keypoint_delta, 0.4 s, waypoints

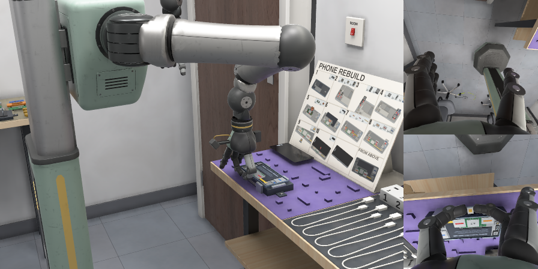R 92 609 1316, 0 100 1, -39 -1 92, 10, tips 0 -16 128, 23 93 137, 0 12 130, -23 88 140. L -112 377 1776, 0 100 0, 40 0 -92, 126, tips 0 76 145, 23 -74 147, 0 -74 147, -23 -74 147. Base. Camera 632, -2 34 94, 100 4 0

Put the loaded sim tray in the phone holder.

R502502501497499508505499490t500502499i500500500m500496498r500504497 L500500500 B500500500
